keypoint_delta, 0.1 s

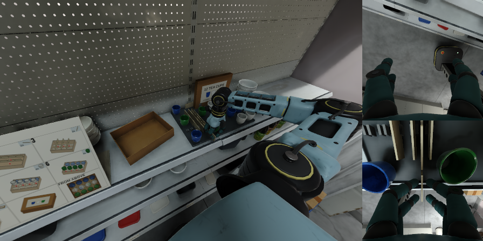R 169 488 415, 2 100 -3, 90 0 43, 13, tips 19 -15 131, 19 14 131, -19 14 131, -19 -15 132. L -521 415 -161, 0 100 0, 74 0 67, 112, tips 19 66 131, 19 -66 131, -19 -66 131, -19 66 131. Base. Head -42 43. Camera 539, 0 69 73, 100 0 0

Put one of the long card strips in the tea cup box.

R496500507495500499503500503t500500500i500500500m500500500r500500500 L500500500 B500500500
